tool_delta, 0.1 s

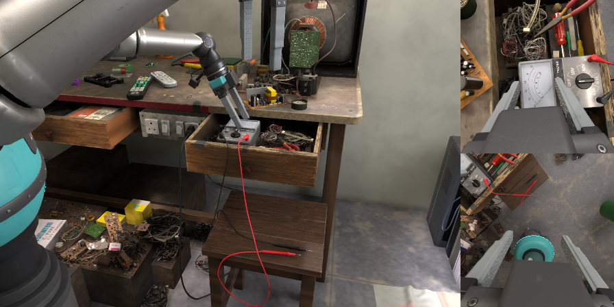R 49 148 637, 0 100 0, 48 0 -88, 80. L 24 395 952, 44 89 -13, -29 0 -96, 57. Camera 1108, -1 47 88, 100 2 0

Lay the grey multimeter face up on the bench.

R500500500 L504500493500501500490
